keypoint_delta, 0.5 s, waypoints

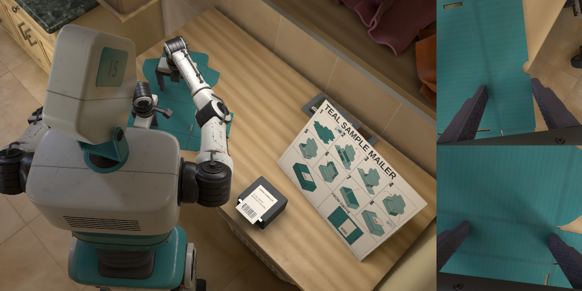R -112 1415 1034, 1 100 7, 98 0 -21, 128. L -208 1417 847, 1 100 6, -21 6 -98, 70. Base. Camera 1430, 2 87 49, 100 -2 0

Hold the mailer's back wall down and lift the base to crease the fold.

R500512499496500502505500500 L496458487510507543508481530
